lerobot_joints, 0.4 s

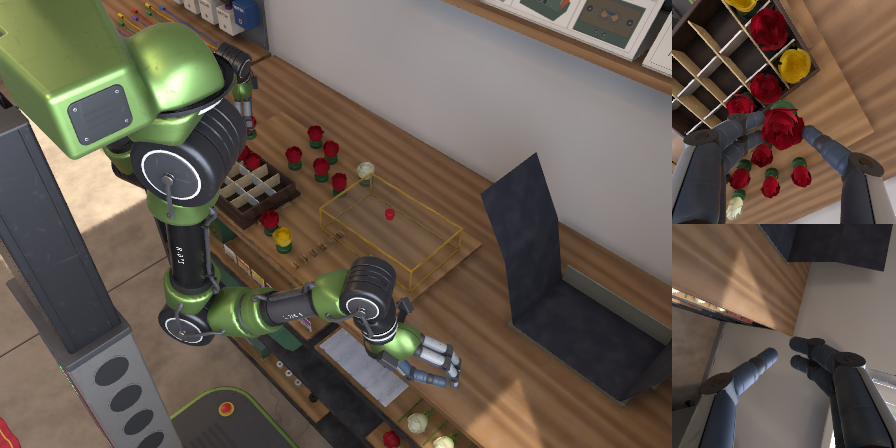R joints 58 -16 138 0 -110 0, 280 -536 247, 42 -66 -62, 33 -52 79, 13, tips 0 -15 146, 12 14 146, -12 14 147. L joints 16 10 99 -20 -74 -150, 553 395 154, 1 0 -100, 68 73 1, 39, tips 0 28 145, 12 -29 146, -12 -28 147. Torso joints 780. Base. Camera -203 -835 1164, 46 53 -71, 74 -68 -3
{"right_j1.pos": 58.1, "right_j2.pos": -16.4, "right_j3.pos": 138.5, "right_j4.pos": 0.2, "right_j5.pos": -110.1, "right_j6.pos": -0.5, "right_grip.pos": 10, "right_thumb_x.pos": 0.0, "right_thumb_y.pos": -15.4, "right_thumb_z.pos": 145.7, "right_index_x.pos": 11.5, "right_index_y.pos": 14.5, "right_index_z.pos": 146.3, "right_middle_x.pos": -11.5, "right_middle_y.pos": 13.9, "right_middle_z.pos": 146.7, "left_j1.pos": 16.2, "left_j2.pos": 10.0, "left_j3.pos": 99.4, "left_j4.pos": -19.9, "left_j5.pos": -73.7, "left_j6.pos": -149.7, "left_grip.pos": 31, "left_thumb_x.pos": 0.0, "left_thumb_y.pos": 28.2, "left_thumb_z.pos": 144.9, "left_index_x.pos": 11.5, "left_index_y.pos": -28.5, "left_index_z.pos": 146.1, "left_middle_x.pos": -11.5, "left_middle_y.pos": -28.1, "left_middle_z.pos": 146.6, "t1.pos": 779.5, "forward.pos": 0.0, "left.pos": 0.0, "turn_left.pos": 0.0}

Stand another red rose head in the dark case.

{"right_j1.pos": 57.9, "right_j2.pos": -16.4, "right_j3.pos": 138.4, "right_j4.pos": 0.1, "right_j5.pos": -110.1, "right_j6.pos": -0.4, "right_grip.pos": 10, "right_thumb_x.pos": 0.0, "right_thumb_y.pos": -15.1, "right_thumb_z.pos": 145.8, "right_index_x.pos": 11.5, "right_index_y.pos": 14.2, "right_index_z.pos": 146.3, "right_middle_x.pos": -11.5, "right_middle_y.pos": 13.8, "right_middle_z.pos": 146.8, "left_j1.pos": 20.1, "left_j2.pos": -2.9, "left_j3.pos": 113.8, "left_j4.pos": -16.6, "left_j5.pos": -74.4, "left_j6.pos": -155.3, "left_grip.pos": 20, "left_thumb_x.pos": 0.0, "left_thumb_y.pos": 21.3, "left_thumb_z.pos": 143.8, "left_index_x.pos": 11.5, "left_index_y.pos": -21.6, "left_index_z.pos": 144.5, "left_middle_x.pos": -11.5, "left_middle_y.pos": -22.5, "left_middle_z.pos": 145.6, "t1.pos": 779.6, "forward.pos": 0.0, "left.pos": -0.1, "turn_left.pos": 0.0}
